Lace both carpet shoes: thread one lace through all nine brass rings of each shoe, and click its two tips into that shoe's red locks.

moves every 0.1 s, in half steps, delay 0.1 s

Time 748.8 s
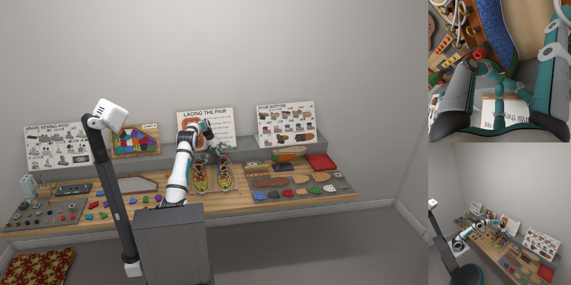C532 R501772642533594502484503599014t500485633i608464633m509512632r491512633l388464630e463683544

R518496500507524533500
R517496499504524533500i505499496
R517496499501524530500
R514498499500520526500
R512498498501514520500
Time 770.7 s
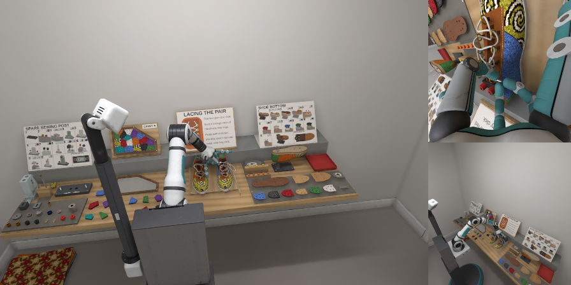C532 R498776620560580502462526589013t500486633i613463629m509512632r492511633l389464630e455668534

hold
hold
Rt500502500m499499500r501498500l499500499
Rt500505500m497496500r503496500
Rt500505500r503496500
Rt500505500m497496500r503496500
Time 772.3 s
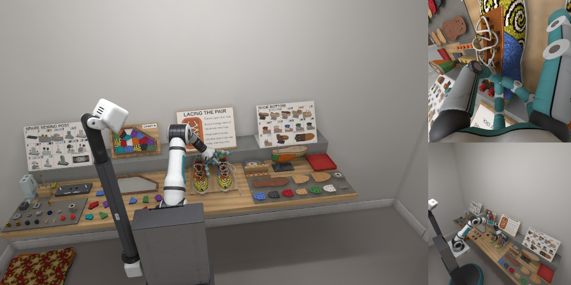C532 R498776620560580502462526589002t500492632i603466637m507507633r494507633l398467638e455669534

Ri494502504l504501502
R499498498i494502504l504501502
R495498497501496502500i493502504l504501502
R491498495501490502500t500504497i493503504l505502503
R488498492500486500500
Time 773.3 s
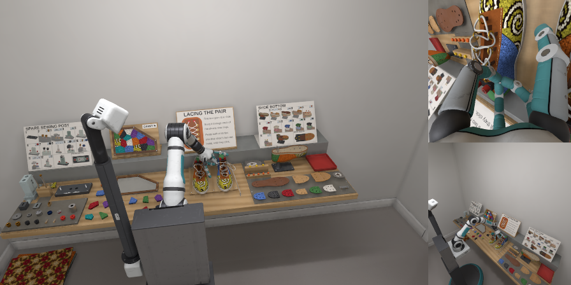C532 R494776619559580511450526582002t500492632i590471645m507507633r494507633l409470645e453664530

R493460501505506509500
R491444502508518519500
R491428505514532530500
R489422506521546537500
R494424508529560538500
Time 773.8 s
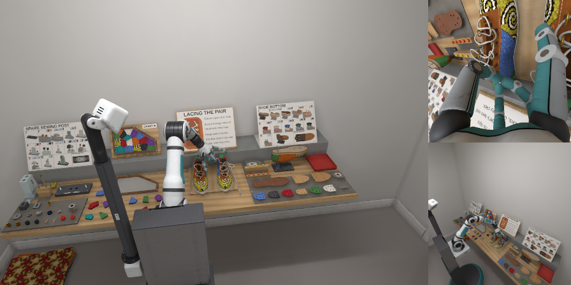C532 R491762620547588510460511591002t500492632i591471645m507507633r494507633l409470644e455658523

R498432507535570533500i499500500m496497496l501500500
R505442503539578528500t500504497r504495496
R510448502542582525500i499500500
R511452501543584524500m496496496l501500501
R510454502543584521500
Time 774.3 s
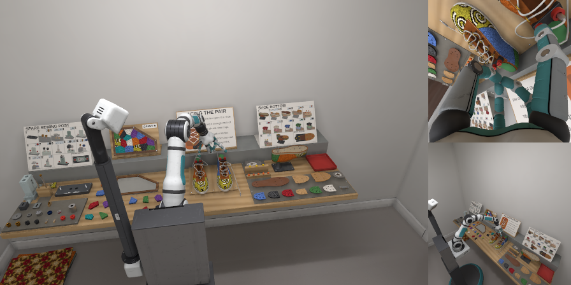C532 R491747622530594517529474592002t500492632i590471645m507507633r494507633l410471644e458652515

R510456502545580517500
R508458501546576514500
R507462499546570511500
R504466499545564510500
R504468499546558509500
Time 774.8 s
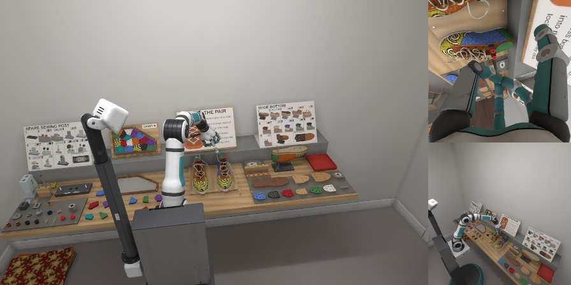C532 R493736623533589532579455541001t500492632i589471645m507506633r494507633l411471645e456648507

R503470500546554509500
R503472500545552510500
R506474501543550508500
R506474501543548508500
R504478499539540509500
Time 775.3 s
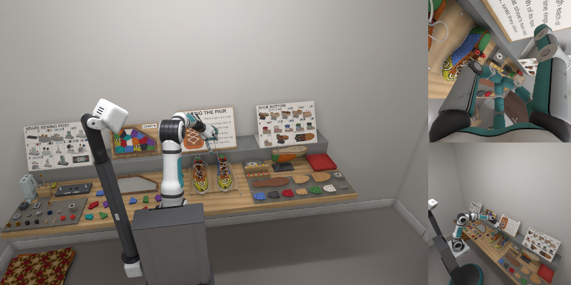C532 R494728624548574547588460473001t500492632i589471645m507506633r494507633l411471645e453645499

R502482499530528509500
R502488499518518506500
R502494499508508504500
R502498499503502500500i499500500m496498497r504496497
Rt500503498m497498497r503497497
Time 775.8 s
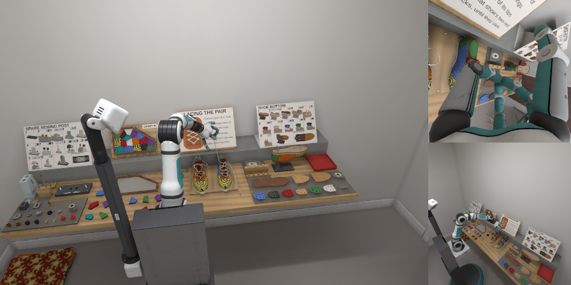C532 R495725624554567551582472450001t500492632i589471645m507506633r494507633l411471645e453644498

Ri501500500l499500499
hold
R502502499500502503500
R500506500498504510500
R498512501497506518500
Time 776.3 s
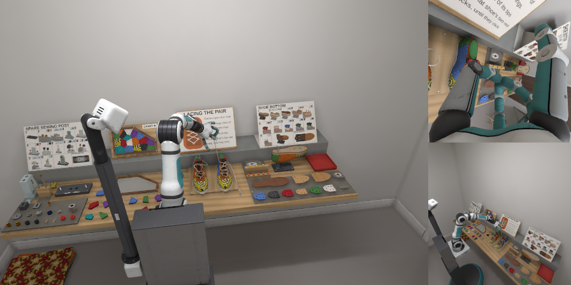C532 R495725624553568550582473449002t500492632i590471645m507506633r494507633l410471645e453644499

R495518504496510529500
R495528507492516538500
R492536509489522546500
R490542510484528552500
R490542513479534553500
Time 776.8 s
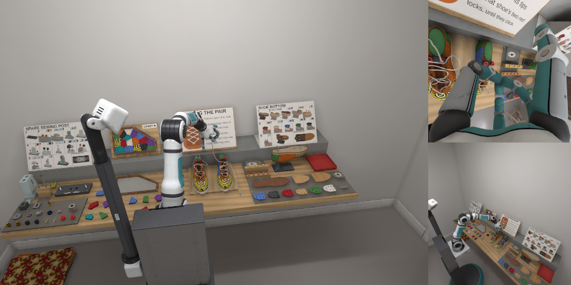C532 R492733626535586538579496438002t500492632i590471645m507506633r494507633l410471644e457649508

R492544515481532552500t500504497m496497497r504496497
R498546517486526548500i499500500m496497496
R512548521494510544500t500505496r504495496l501500501
R527552530512488539500
R537550532527472532500
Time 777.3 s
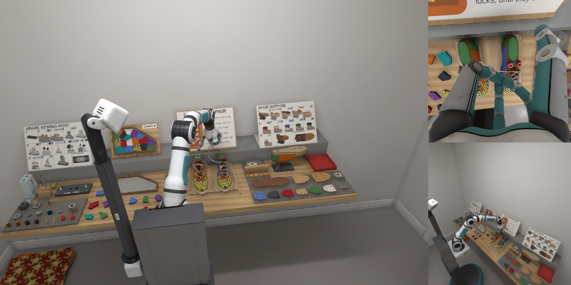C532 R491747631499597523562519424001t500493632i589471645m507506633r494507633l410470645e467659523

R543542530536464522500t500504497r504496497
R541538528541462512500
R540542526539466507500
R537548526534474503500
R532550523520484502500
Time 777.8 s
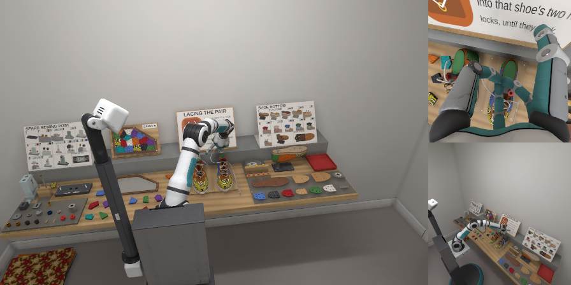C532 R501759641474584547576548457001t500493632i589471645m507506633r494507633l411471645e479667527

R527548517508494501500
R519544510
R515536503
R512526498
R509516498t500503498m497498497r503497498
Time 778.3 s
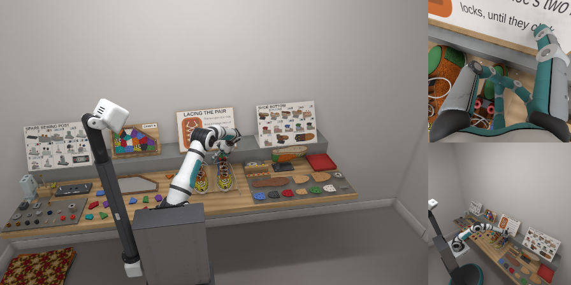C532 R507770644471581551578551464001t500493632i589471645m507506633r494507633l411471645e483674531

R506508498t500501499m499499499r501499499
Rt500499500m500501500r499500500
Rm500501500r499500500
Rt500499500m501501500r500501500
Rr500501499
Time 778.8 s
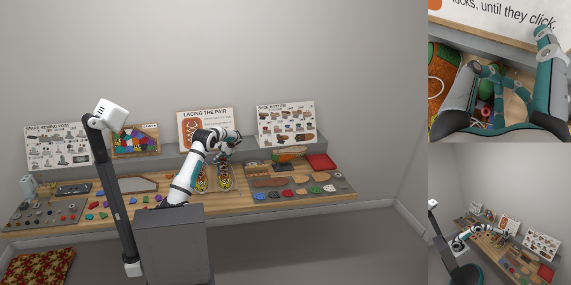C532 R508773644471581551578551463004t500491632i589471645m507507633r492508633l411471645e484676532

Rt500496499m502503499r498503499
Rt500495499r497504499
Rt500496500i504499498m502503500r498503500l496499498
Ri512496493m500502501r500501501l487496492
R500494497i513496492r501500500l485496491
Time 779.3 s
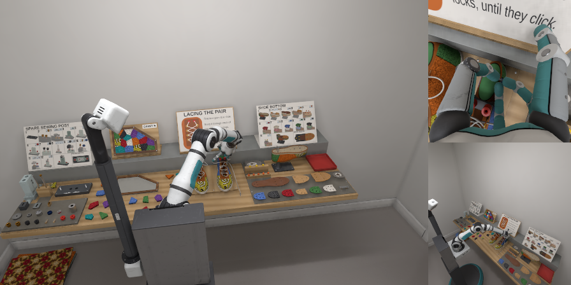C532 R508773644471581551578551463013t500486632i591471644m509510632r490512632l409470644e484676532

R502488493i513496492m499501500l485496490
R504482489i510497493l489496492
R502486490i508497494l492497493
R501492494i507497494l495498495
hold
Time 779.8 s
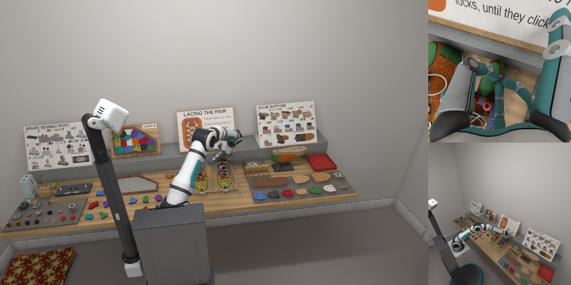C532 R509770643471581551578551463013t500486632i607465634m508511633r491512632l390464632e484674531

Ri503499497l498499498
Rl498499498
hold
R499496498l496499496
hold
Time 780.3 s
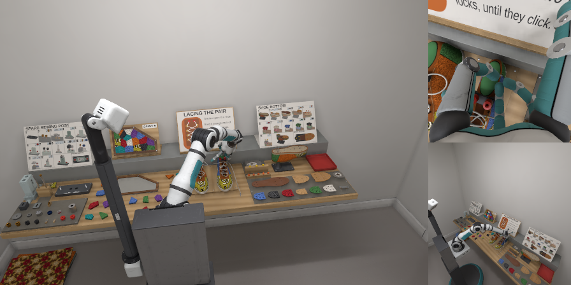C532 R509770643471581551578551463013t500486632i612463629m508511633r491512632l392464633e484674530

Rl497500498
hold
Rl496499496
R497496497
R497488497
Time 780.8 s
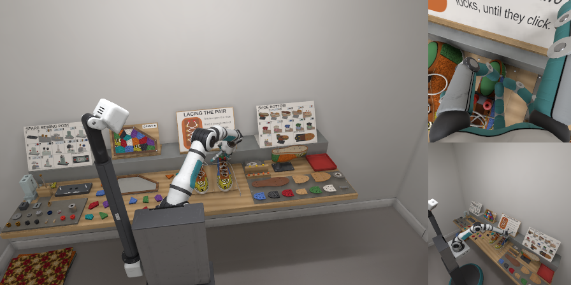C532 R509770643471581551578551463013t500486632i612463629m508511633r491512632l389464631e484674530

R499476496499502498500
R499474496495508497500
R496482495488514495500
R492492496481524490500
R490498498474532485500
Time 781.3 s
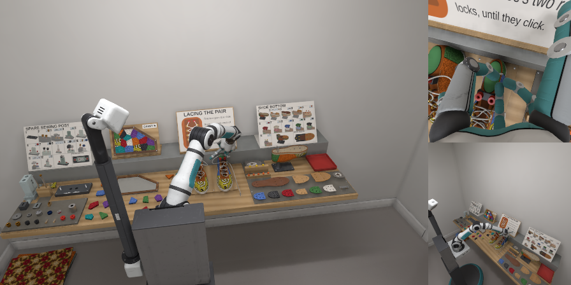C532 R509766642480586547575544451013t500486632i612463629m508511633r491512632l387464629e480671529

R486500499473538480500
R486500501472540476500
R487498500477536478500
R487500497483528483500
R490502498489520486500
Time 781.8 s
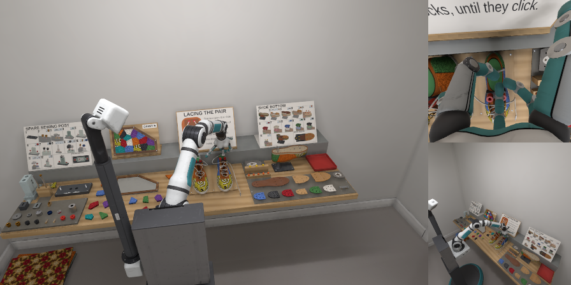C532 R506767642507595529560519422013t500486632i612463629m508511633r491512632l387464629e472671533

R490502498491516486500
R489502499490518485500
R486502496488524479500
R483504498487528475500
R482504500486530470500
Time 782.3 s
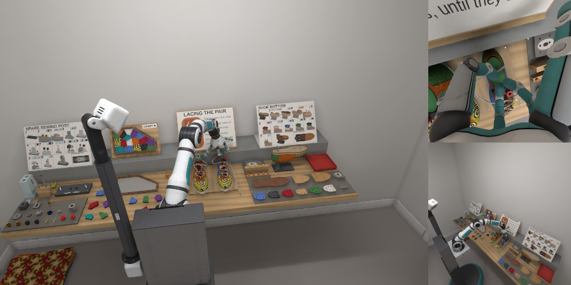C532 R504768642525595517547503412013t500486632i612463629m508511633r491512632l387464629e467673536

R483504498487528472500
R487504497490522475500
R493506498493514482500
R496512498497506490500
R500510497499502496500
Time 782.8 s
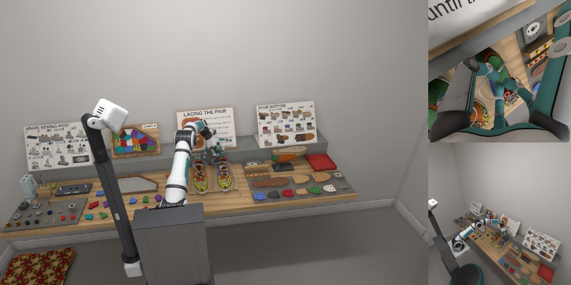C532 R501770642546589501528487405013t500486632i612463629m508511633r491512632l387464629e460682544

hold
R500500497
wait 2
R500496497
R500486497498498501500
R502478499497496503500
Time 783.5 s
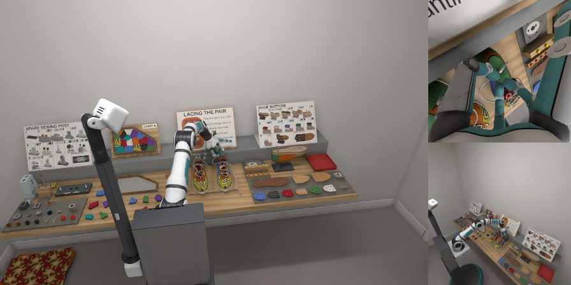C532 R501771641547588501528486405013t500486632i612463629m508511633r491512632l387464629e460683544

R502480499495492504500
R502486499494486505500
R502486499492484506500
R503488500492484506500
R503490500492486506500
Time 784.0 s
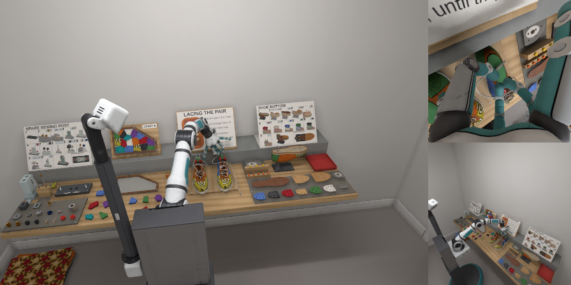C532 R501767642544590501537483409013t500486632i612463629m508511633r491512632l387464629e460682544

R502492499492486506500
R502504499494490505500
R502518499498494504500
R500526497
R500522497500498500500
